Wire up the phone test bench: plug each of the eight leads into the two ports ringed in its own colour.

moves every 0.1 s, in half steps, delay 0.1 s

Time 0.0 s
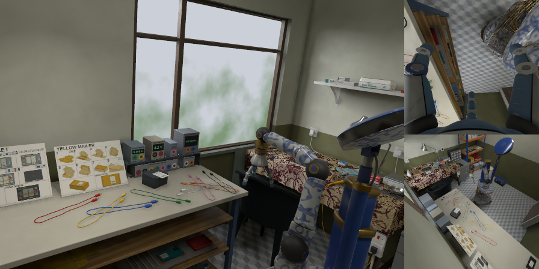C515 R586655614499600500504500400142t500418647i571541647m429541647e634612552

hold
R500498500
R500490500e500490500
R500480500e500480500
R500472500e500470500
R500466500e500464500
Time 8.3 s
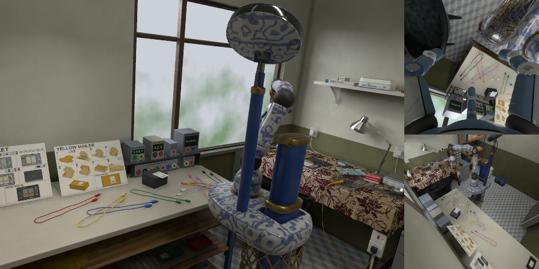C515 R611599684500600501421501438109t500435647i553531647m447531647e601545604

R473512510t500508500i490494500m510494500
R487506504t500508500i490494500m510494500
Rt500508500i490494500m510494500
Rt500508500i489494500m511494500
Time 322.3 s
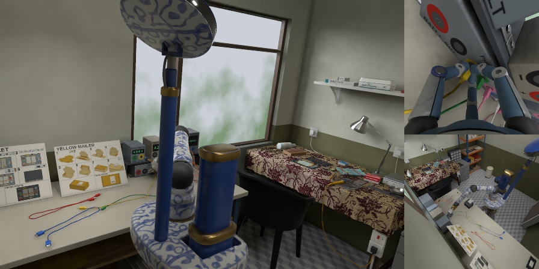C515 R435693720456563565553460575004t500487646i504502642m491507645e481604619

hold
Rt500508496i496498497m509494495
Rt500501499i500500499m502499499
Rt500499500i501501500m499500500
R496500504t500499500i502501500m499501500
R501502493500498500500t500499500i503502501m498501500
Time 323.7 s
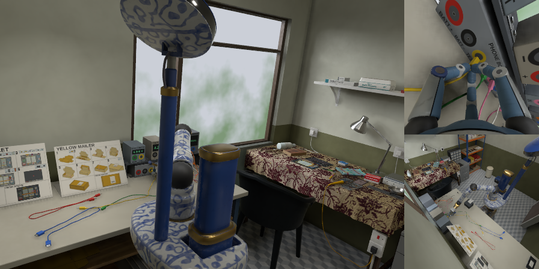C515 R440695714447551568553457573003t500489645i507504644m492505644e485602619

R499500501t500505498i494496497m506496497
R499500501m506496497
R499498501i496498498m504498498
R497496503m504498498
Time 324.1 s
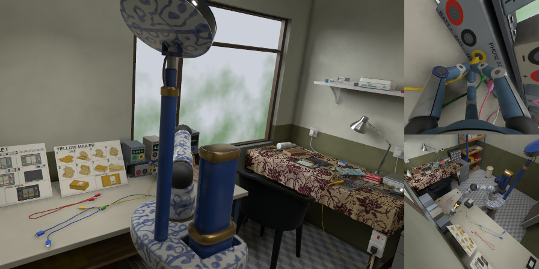C515 R440695714446550568552457573002t500489646i506503645m492504645e485602619

R494496506i496498498
R492498508501500501500
R490498510t500504498i496497497m506497497
R490500513
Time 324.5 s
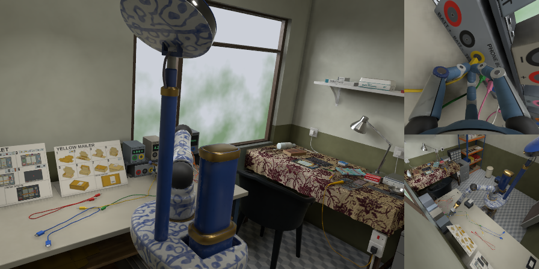C515 R439694715446550568552457573001t500489645i505503645m492504645e485603619

R489500514t500503499i498499499m505498498
R486500514
R484500516
R483502517
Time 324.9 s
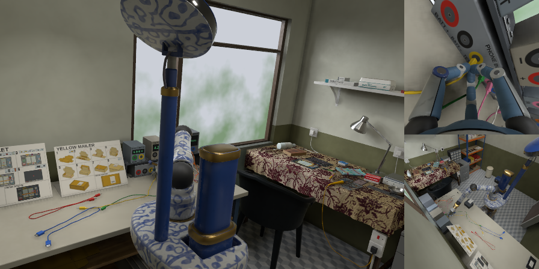C515 R439694716446550568553457573001t500489645i504502643m491504645e485603620

R486504514
R486504514
hold
hold
hold
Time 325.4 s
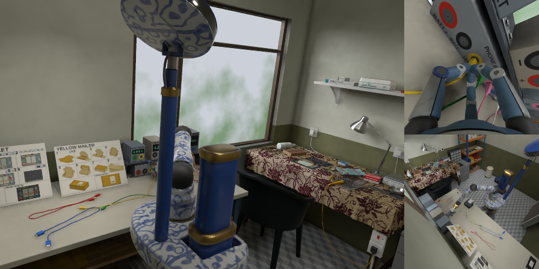C515 R438693716446550568552457573001t500489645i504502644m491504645e485604620

R490504510t500502499i500500499m505499498
R492504506t500497500i506504501m499502500
R496504501t500490501i514508503m492506501
R500502497t500488502i515509503m490507502
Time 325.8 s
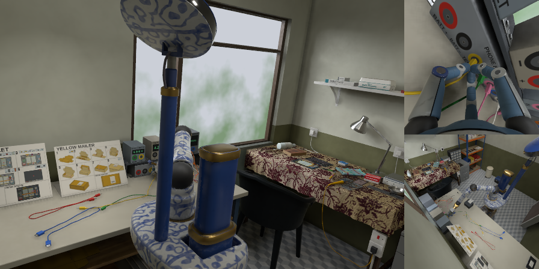C515 R438694716446550568552457573004t500488645i506504644m490505645e485604620

R508498489t500490501m489507502
R517490480t500496501m494504501
R518484476t500499500m498501500
R520480475
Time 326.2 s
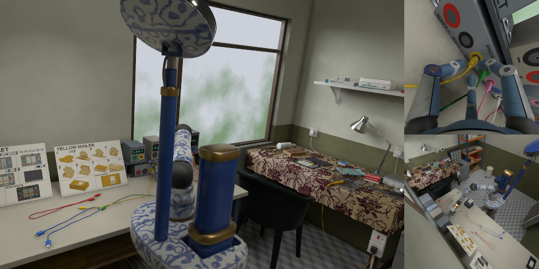C515 R440693714446550568553457573030t500477647i519511646m480512647e485601619

R532472465499506499500e499448482
R544466459497514494500t500503500i498498500m503499500
R544472467496524493500t500503499i497498499m504498499
R542484480493530493500t500507497i492495496m509495496
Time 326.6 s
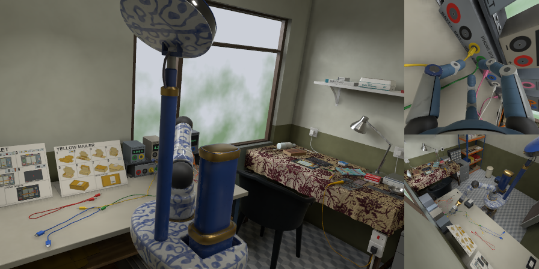C515 R448686706452551571557456570028t500478646i519511646m481511647e485591615

R538490487492534492500t500501499i498499499m502499499
R538490490492536492500t500504499i494497498m506497498
R537492491493536493500t500498501i502501501m498501501
R535492493493536493500t500503499i496498498m504497498
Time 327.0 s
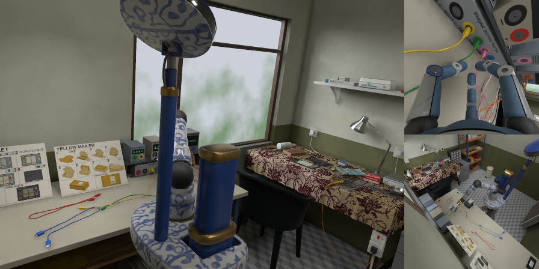C515 R457684704473557578570457556016t500483645i513508644m487508644e478582610

R535492493492536492500t500497501i504502502m495502502
R535490493490536493500t500498501m496502502
R535490493492536494500t500497502
R535490493492536494500
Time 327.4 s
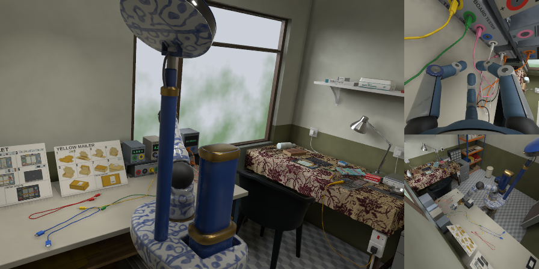C515 R465683702496563578581457540022t500481646i516509646m484509646e466579605

R534492491490536496500
R535490493490538496500
R537490494489538497500
R537490494490536499500
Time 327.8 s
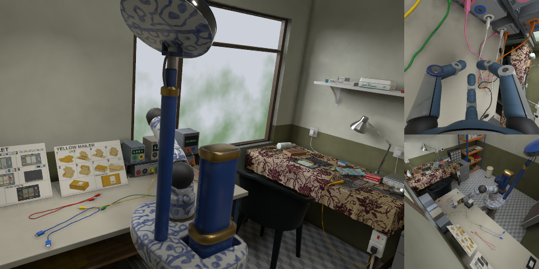C515 R473682700514568572587457523024t500480647i517510646m483510646e453580600

R542490494489536500500
R548492491487536501500
R555494490486534503500
R559496489486534503500
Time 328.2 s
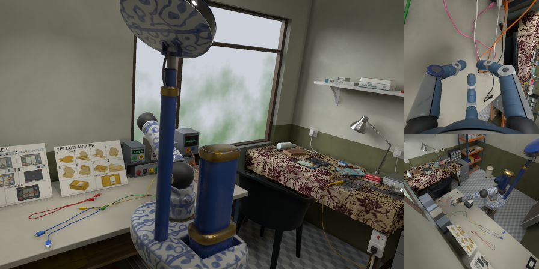C515 R484680698533575558591459501024t500480647i517510646m483510646e444586598

R565498489486534506500
R568498489486532509500
R574498489484532510500
R575498487486534511500
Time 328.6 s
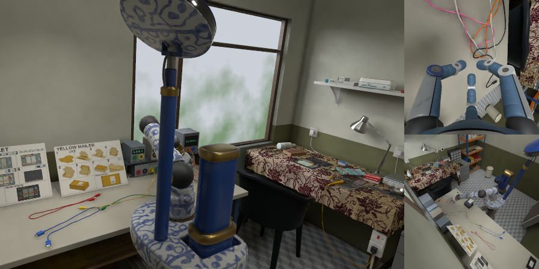C515 R497680695540581543592463485024t500480647i517510646m483510646e445591602

R572500487487534513500
R575500487487532513500
R582500486487530516500
R588500486487528518500
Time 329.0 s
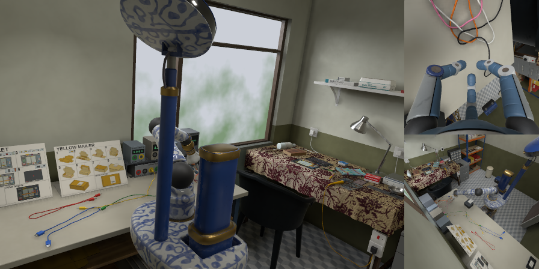C515 R515680692540589521588469464024t500480647i517510646m483510646e456594609

R596502483490524521500
R602504480490516524500
R605504480492508525500
R605506480494500525500
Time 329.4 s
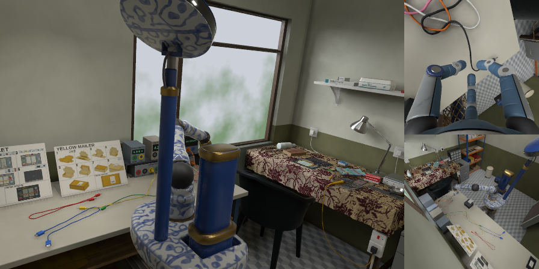C515 R533681688529595509586478453024t500480647i517510646m483510646e475595616

R599508480496496527500
R592510481496496524500
R571522486496498518500
R545532491499498513500
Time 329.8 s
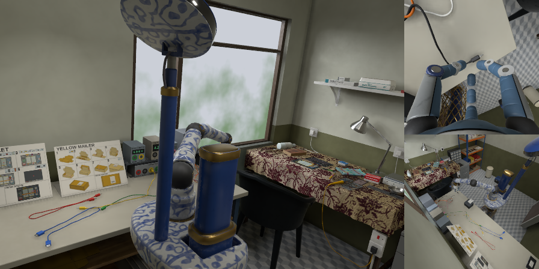C515 R554682684511599505589492455024t500480647i517510646m483510646e500598618

R524534496
R510530499
R501520499500500500500
R500506500
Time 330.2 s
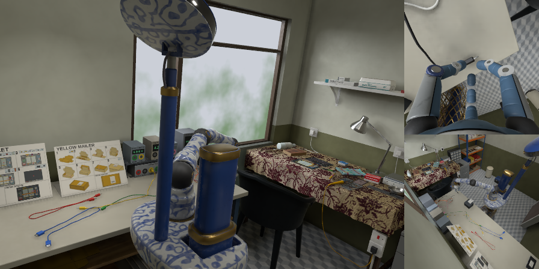C515 R561689682506600504590497456024t500480647i517510646m483510646e509605618

hold
hold
hold
R500512497
R500524494500502500500
